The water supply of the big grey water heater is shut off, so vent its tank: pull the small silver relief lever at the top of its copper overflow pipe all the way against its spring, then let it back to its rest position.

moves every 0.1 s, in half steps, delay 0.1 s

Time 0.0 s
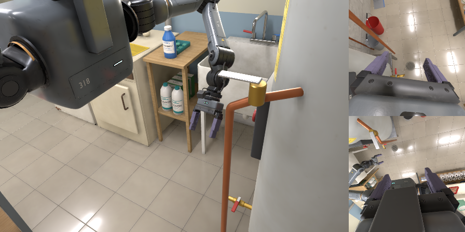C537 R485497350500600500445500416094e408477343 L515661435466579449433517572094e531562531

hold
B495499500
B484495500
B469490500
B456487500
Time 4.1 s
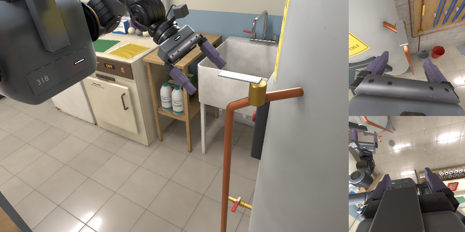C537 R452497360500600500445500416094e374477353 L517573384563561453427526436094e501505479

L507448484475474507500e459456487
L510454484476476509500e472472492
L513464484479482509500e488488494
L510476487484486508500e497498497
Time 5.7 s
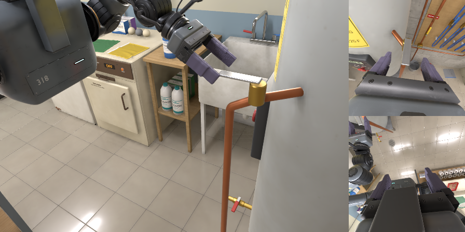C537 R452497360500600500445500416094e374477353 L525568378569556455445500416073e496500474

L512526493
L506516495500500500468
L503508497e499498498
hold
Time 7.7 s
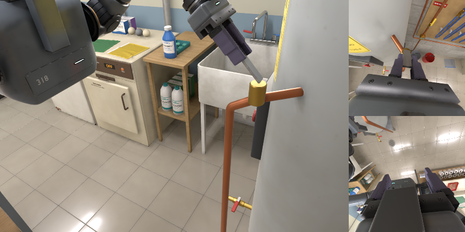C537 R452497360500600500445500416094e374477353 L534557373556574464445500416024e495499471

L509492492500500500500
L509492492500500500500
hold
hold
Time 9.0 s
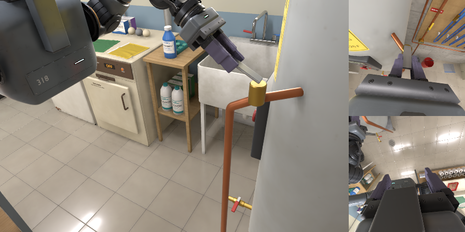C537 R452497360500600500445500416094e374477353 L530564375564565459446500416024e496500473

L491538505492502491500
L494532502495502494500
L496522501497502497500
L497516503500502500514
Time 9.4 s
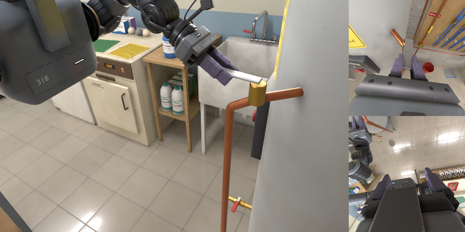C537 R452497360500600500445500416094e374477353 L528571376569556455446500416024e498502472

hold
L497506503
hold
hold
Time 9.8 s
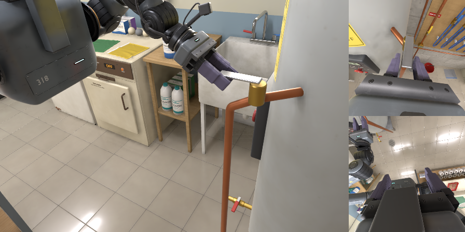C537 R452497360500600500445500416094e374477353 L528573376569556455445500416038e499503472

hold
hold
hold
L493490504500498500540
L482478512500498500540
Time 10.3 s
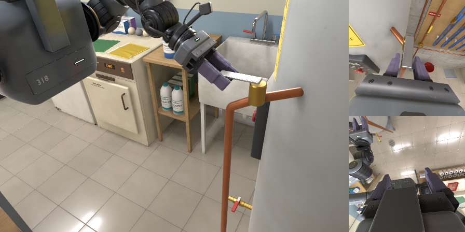C537 R452497360500600500445500416094e374477353 L528573376569556455445500416038e499503472

L466462522500500500540e478470521
L454446529500500500540e470462530
L447436533500500500540e461458534
L447436536500500500535e445446540
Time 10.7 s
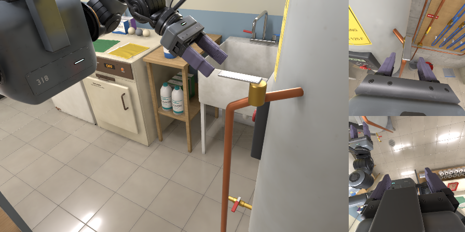C537 R452497360500600500445500416094e374477353 L520563382569556455445500416067e495497476

L451442532e445450537
L457450527e461468532
L471466518e478484523
L483478511
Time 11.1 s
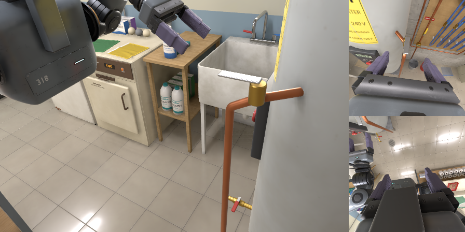C537 R452497360500600500445500416094e374477353 L509551388569556455445500416094e484488484

L491490505
hold
hold
hold
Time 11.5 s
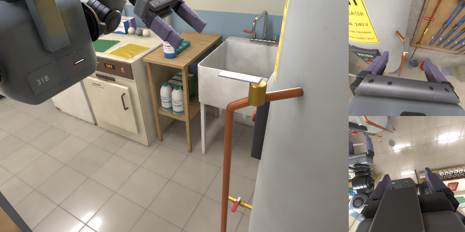C537 R452497360500600500445500416094e374477353 L508549389569556455445500416094e482487486

hold
hold
hold
hold
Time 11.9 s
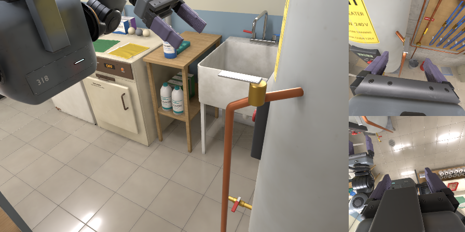C537 R452497360500600500445500416094e374477353 L508549389569556455445500416094e482487486

hold
hold
hold
hold
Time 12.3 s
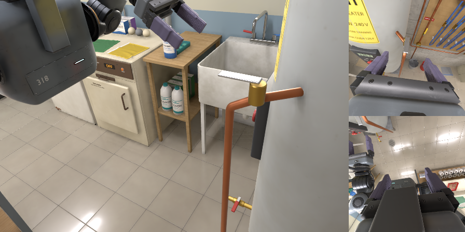C537 R452497360500600500445500416094e374477353 L508549389569556455445500416094e483487486

done
